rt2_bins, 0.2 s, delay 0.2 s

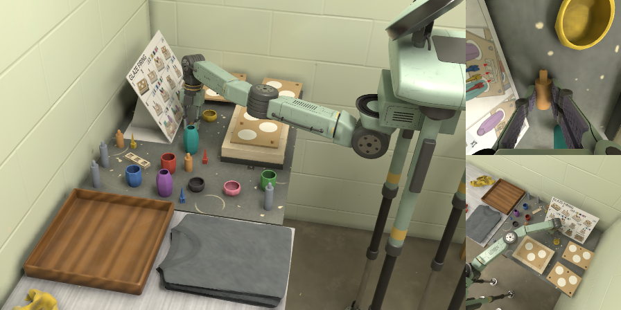R 861 -279 23, 1 17 -98, -99 12 1, 26. Base. Camera 427 1415 1158, 13 -80 -59, -98 -18 3

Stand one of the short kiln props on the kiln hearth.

0 127 128 152 123 129 125 217 128 128 128
